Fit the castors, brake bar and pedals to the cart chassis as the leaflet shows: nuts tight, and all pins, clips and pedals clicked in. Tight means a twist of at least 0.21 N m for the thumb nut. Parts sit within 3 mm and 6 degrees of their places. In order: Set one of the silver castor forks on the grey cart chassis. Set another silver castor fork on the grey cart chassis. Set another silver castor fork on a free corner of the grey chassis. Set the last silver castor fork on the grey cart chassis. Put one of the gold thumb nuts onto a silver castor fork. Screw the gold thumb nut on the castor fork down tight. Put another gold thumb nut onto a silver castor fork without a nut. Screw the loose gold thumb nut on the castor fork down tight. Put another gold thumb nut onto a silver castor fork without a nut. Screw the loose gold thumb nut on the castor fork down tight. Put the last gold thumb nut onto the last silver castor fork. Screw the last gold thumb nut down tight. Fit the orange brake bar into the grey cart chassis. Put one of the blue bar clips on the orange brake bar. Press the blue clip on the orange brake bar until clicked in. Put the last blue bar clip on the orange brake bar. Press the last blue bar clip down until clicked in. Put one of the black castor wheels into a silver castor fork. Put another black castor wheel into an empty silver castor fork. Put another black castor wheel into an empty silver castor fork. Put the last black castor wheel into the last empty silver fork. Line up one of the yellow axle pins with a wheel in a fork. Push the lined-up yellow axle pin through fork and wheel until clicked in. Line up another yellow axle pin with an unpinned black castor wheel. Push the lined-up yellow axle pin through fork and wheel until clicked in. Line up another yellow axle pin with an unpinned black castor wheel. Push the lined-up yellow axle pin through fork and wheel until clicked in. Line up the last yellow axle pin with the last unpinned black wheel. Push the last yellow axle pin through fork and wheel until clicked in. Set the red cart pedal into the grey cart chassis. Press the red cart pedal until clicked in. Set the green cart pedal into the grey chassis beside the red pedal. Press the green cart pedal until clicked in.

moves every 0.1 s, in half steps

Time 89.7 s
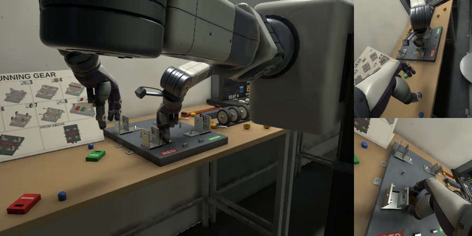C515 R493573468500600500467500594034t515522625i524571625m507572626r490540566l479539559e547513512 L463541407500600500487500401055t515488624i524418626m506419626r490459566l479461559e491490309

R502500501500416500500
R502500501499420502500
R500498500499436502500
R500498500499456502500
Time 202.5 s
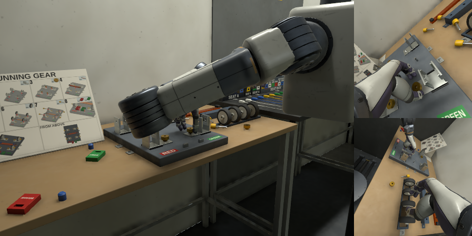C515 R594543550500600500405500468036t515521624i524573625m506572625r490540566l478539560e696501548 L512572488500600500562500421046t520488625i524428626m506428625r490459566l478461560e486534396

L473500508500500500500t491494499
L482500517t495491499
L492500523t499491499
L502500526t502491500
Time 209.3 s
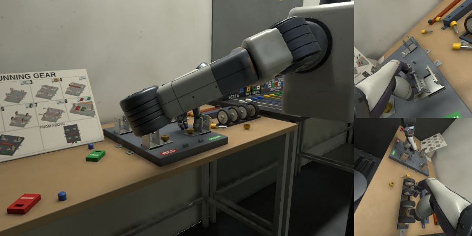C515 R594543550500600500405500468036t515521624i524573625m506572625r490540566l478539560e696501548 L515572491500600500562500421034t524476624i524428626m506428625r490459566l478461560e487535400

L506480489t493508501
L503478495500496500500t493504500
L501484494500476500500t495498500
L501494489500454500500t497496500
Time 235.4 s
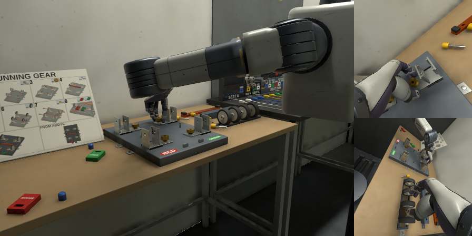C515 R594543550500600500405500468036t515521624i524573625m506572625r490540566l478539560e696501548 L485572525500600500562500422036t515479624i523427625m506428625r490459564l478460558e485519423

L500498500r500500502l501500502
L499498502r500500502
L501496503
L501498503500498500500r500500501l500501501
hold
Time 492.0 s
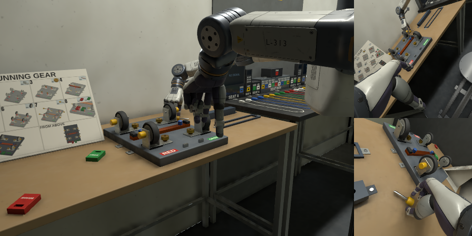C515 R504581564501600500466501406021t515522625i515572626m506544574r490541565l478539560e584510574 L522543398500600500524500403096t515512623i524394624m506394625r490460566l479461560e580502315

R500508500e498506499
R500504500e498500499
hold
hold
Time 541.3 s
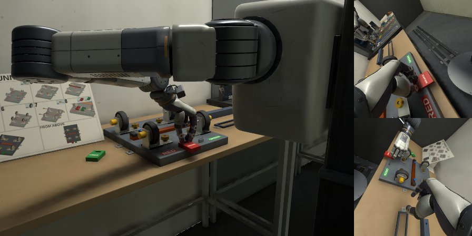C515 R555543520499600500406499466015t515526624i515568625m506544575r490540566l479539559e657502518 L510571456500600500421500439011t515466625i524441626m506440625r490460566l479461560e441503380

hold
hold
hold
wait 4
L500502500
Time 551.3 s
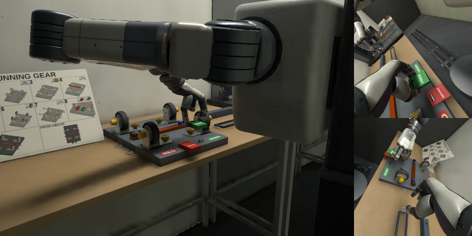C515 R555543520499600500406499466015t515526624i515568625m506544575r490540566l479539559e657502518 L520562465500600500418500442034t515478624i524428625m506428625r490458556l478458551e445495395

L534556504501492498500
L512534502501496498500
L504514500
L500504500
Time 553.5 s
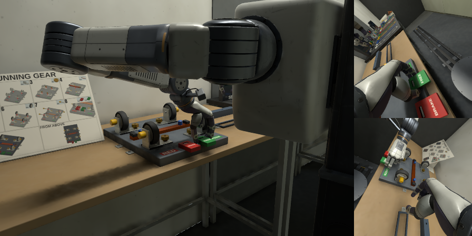C515 R555543520499600500406499466015t515526624i515568625m506544575r490540566l479539559e657502518 L524575465500600500421500438034t515478624i524429625m506428625r490458556l478458551e446500400

L500500500
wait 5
Lt503474492i499513497m499513496r499499500
Lt501488497i500506499m500506498r500499500
Lt500501500i500499500m500499500r500501500
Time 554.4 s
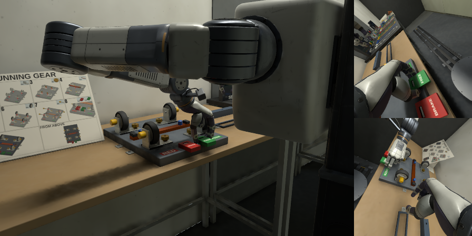C515 R555543520499600500406499466015t515526624i515568625m506544575r490540566l479539559e657502518 L524574465500600500421500438035t515478624i524428625m506428625r490457556l478458551e446500400

Lt500502500i500497500m500497500r500501500
Lt500504500i500495500m500495500
Lt500506500i500493500m500494500r500501502l500501501
Li500496500m500496500r500501506l501502505
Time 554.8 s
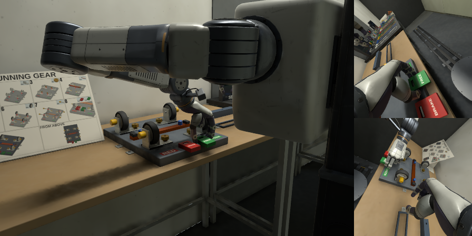C515 R555543520499600500406499466015t515526624i515568625m506544575r490540566l479539559e657502518 L524575465500600500421500438044t515482624i524423626m506423625r490458556l478458551e446500400

Lt500502500i500499500m500499500r500501506l500501503
Ll501501506
Lr500500502
Lr500500502
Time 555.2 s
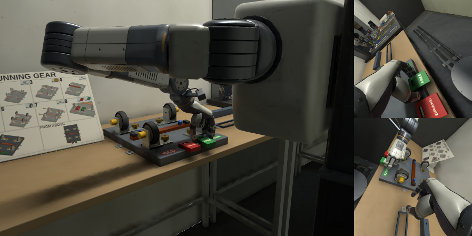C515 R555543520499600500406499466015t515526624i515568625m506544575r490540566l479539559e657502518 L524575465500600500421500438048t515485624i524422626m506422625r490459562l479460557e446500400

L500492500r500500502
L500484500r500500502l500501501
L498480504r500500502
L494482506
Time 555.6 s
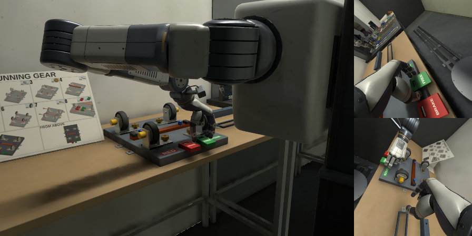C515 R555543520499600500406499466015t515526624i515568625m506544575r490540566l479539559e657502518 L524572466500600500421500438048t515484624i524422626m506422625r490459565l479461559e446499400

L494488506
hold
hold
hold
Lt500492500i500509500m500509500
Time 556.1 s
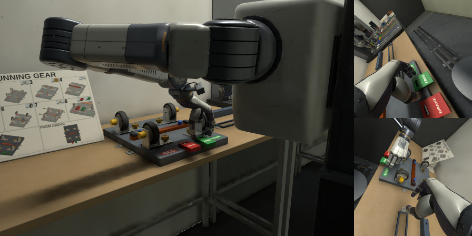C515 R555543520499600500406499466015t515526624i515568625m506544575r490540566l479539559e657502518 L524571466500600500421500438047t515484624i524422626m506422625r490459566l479461559e446498399

Lt500488500i500512500m500512500
Lt500488500i500513500m500512500
Lt500489500i500512500m500511500
L500500500t500491500i500506500m500500499
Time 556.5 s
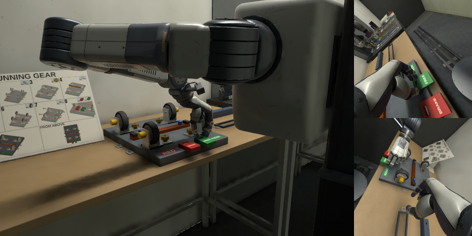C515 R555543520499600500406499466015t515526624i515568625m506544575r490540566l479539559e657502518 L524570467500600500421500438020t515470625i524438626m506433627r490459566l479461559e446498400

Lt500496500i499504500
Li499502499m500502498
Lt501489496i499508497m500511497r500500499l500500499
Lt504472488i498516494m499519494r500500497l501499498
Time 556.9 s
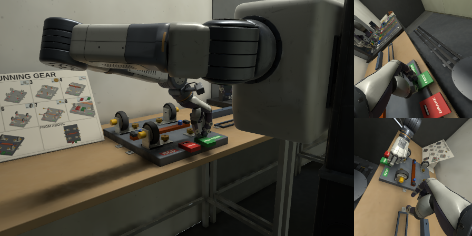C515 R555543520499600500406499466015t515526624i515568625m506544575r490540566l479539559e657502518 L524571466500600500421500438005t515462623i523444624m506439624r490459565l478461559e446498399

Lt506459476i496521490m499523489l501500497
Lt499509503i500494502m500496502r500500502l500500501
Li500493503m501493505r500500502
Lt499518507l500500502
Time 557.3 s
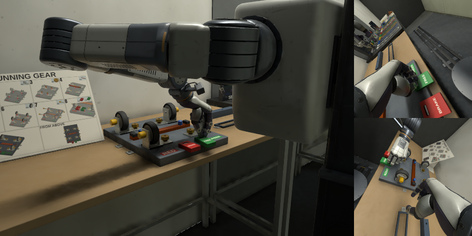C515 R555543520499600500406499466015t515526624i515568625m506544575r490540566l479539559e657502518 L524571466500600500421500438003t515460622i524442625m505442624r490460565l478461559e446498400

Li499497501m501497502r500500501
hold
hold
hold
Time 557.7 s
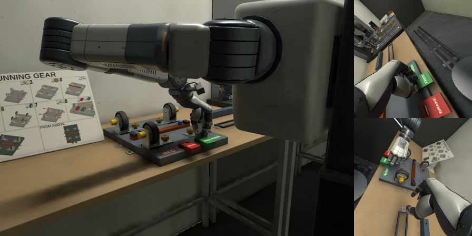C515 R555543520499600500406499466015t515526624i515568625m506544575r490540566l479539559e657502518 L524571466500600500421500438010t515466624i523441626m506441625r490460566l479461559e446498400

L500506500
L500512500
L502516501
L500520500
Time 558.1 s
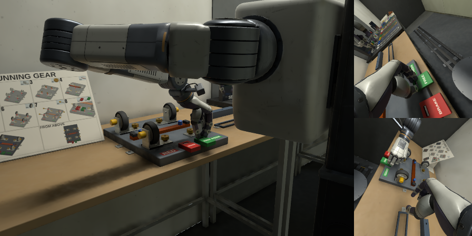C515 R555543520499600500406499466015t515526624i515568625m506544575r490540566l479539559e657502518 L524571467500600500421500438010t515467624i523442625m506441625r490460566l479461559e446499400

L500526500i501499500
L498530499
L498532499t500498500
L498534499i501498500
Li501498501
hold
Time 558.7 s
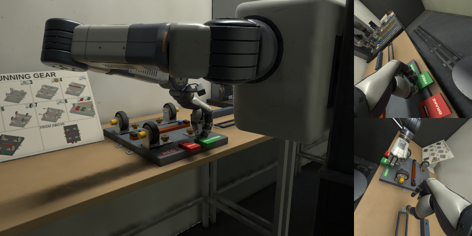C515 R555543520499600500406499466015t515526624i515568625m506544575r490540566l479539559e657502518 L524571467499600500421499438011t515467624i524442625m506441625r490460566l479461559e446499400

Li500498501
Lt500497500i500497501
Lm501499501
L495516497t500508501i501485501m501488501
L492482494500498500500t500510501i500483501m501486501
L471456478500492500500t501513501i500482500m500485500
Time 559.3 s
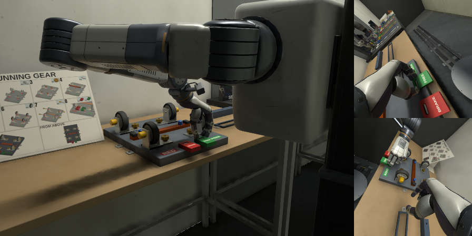C515 R555544520499600500406499466015t515526624i515568625m506544575r490540566l479539559e657502518 L523569466499600500422499438029t515473625i524429626m507430626r490460566l479461559e446498399

L437438453503482499500t500508500i499493500m500494500e477458402
L408444426501474498500t500501500i500503500m499501500
L395450412501470498500i500506500m500504500
L390458412498470499500t500498500
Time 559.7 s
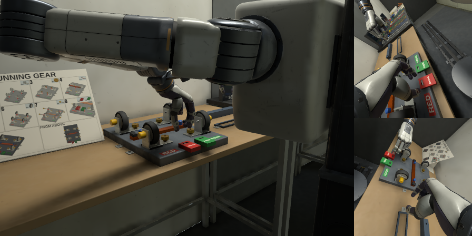C515 R555543520499600500406499466015t515526624i515568625m506544575r490540566l479539559e657502518 L505559452500600501434500425033t515477625i524429625m506429626r490460566l479461559e442492374

L390460417500472500500m500502500e515498327
L389460414497470501500i500501500e531504331
L390460412497470501500e544512340
L389462411498470499500e556520351
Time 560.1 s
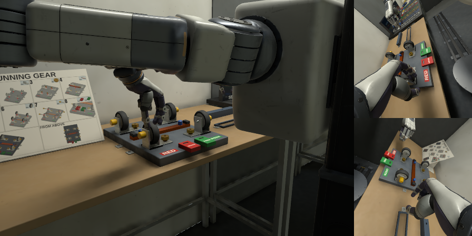C515 R555543520499600500406499466015t515526624i515568625m506544575r490540566l479539559e657502518 L484551435500600500450500413030t515476625i524430625m506430626r490460566l479461559e447493341

L388464413500470500500
L389468414500472500500
L396470420497472501500
L411478432497478501500
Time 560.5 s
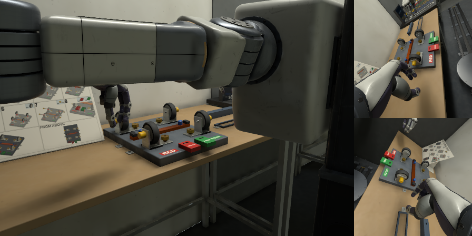C515 R555543520499600500406499466015t515526624i515568625m506544575r490540566l479539559e657502518 L463545419500600501468501405030t515476625i524431625m506430626r490460566l479461559e459500317

L437486453497484501500
L462494473497490501500
L483498489
hold
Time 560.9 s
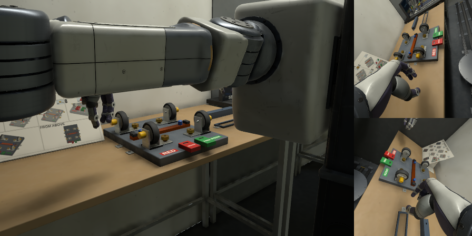C515 R555543520499600500406499466015t515526624i515568625m506544575r490540566l479539559e657502518 L456543414500600500474500403030t515476625i524431625m506430626r490460566l479461559e463502312

L500500500500500500500
hold
hold
hold
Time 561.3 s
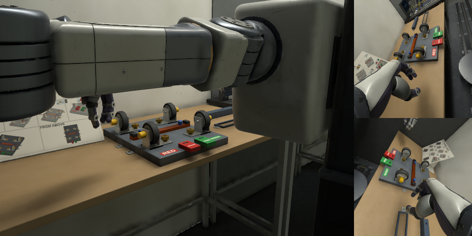C515 R555543520499600500406499466015t515526624i515568625m506544575r490540566l479539559e657502518 L456543414500600500474500403030t515476625i524431625m506430626r490460566l479461559e463502312

hold
hold
hold
hold
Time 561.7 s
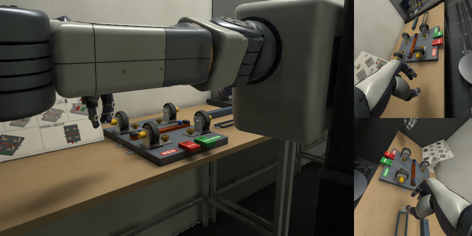C515 R555543520499600500406499466015t515526624i515568625m506544575r490540566l479539559e657502518 L456543414500600500474500403030t515476625i524431625m506430626r490460566l479461559e463502312

done
